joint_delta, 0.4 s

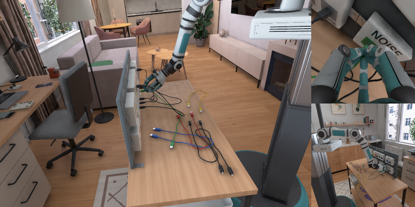R joints 0 85 76 -54 -45 128, 741 137 897, 63 56 -54, 49 -82 -28, 9, tips 0 -12 145, 12 -4 145, 7 10 145, -7 12 146, -12 -5 146. Torso joints 943. Base. Camera 108 1088 1410, 45 -75 -48, -88 -47 -9

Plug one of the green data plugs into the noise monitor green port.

R494504507551481466496t500501499i498500499m499499500r501496499l504503498 B500500500
